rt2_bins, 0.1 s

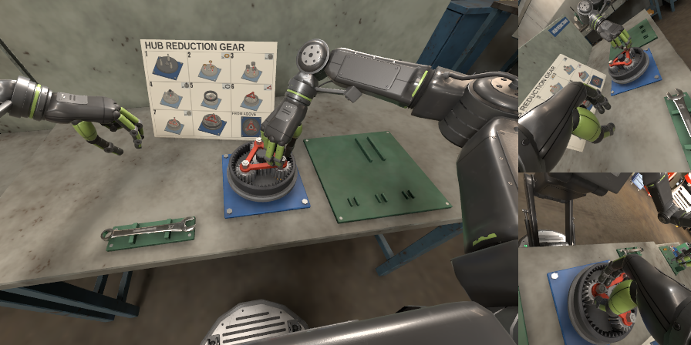R 450 -127 106, 0 0 -100, -65 76 0, 26, tips 15 26 124, 24 67 125, 6 67 125, -10 40 66, -22 39 59. L 479 222 171, 6 -17 -98, -34 93 -18, 26, tips 15 -27 124, 23 -67 126, 6 -67 125, -10 -40 66, -21 -39 59. Base. Head -9 50. Camera 99 -11 485, 63 -10 -77, -16 -99 0

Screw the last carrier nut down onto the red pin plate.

0 128 129 127 127 128 169 185 128 128 128 128 128 128 128 128 128 128 128 128 128 128 128 128 128 128 128 128 128 187 128 128 128 128 128 128 128 128 128 128 128 128 128 128 128 128 128 128 128 128
